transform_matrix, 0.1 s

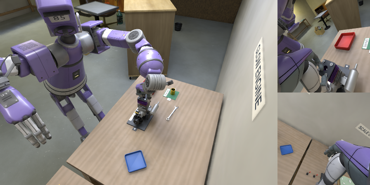R 447 -381 385, 0 0 -100, 100 0 0, 96, tips 15 -12 123, 21 106 124, 4 106 125, -13 107 122. L 511 91 169, 0 0 -100, 91 -40 0, 8, tips 18 -31 107, 18 -64 108, 6 -43 75, -10 -40 66. Base. Camera 876 -425 796, -46 58 -68, 79 61 -1
right matrix: 0.000 1.000 0.001 0.447 1.000 0.000 0.000 -0.381 0.000 0.001 -1.000 0.385; gripper: 0.096; thumb: 0.015 -0.012 0.123; index: 0.021 0.106 0.124; middle: 0.004 0.106 0.125; ring: -0.013 0.107 0.122
left matrix: 0.404 0.915 0.001 0.511 0.915 -0.404 0.002 0.091 0.002 0.000 -1.000 0.169; gripper: 0.008; thumb: 0.018 -0.031 0.107; index: 0.018 -0.064 0.108; middle: 0.006 -0.043 0.075; ring: -0.010 -0.040 0.066
base: 0.000 0.000 0.000

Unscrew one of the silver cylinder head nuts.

left matrix: 0.402 0.915 0.002 0.511 0.915 -0.402 0.003 0.091 0.003 0.000 -1.000 0.164; thumb: 0.018 -0.030 0.107; middle: 0.006 -0.043 0.074
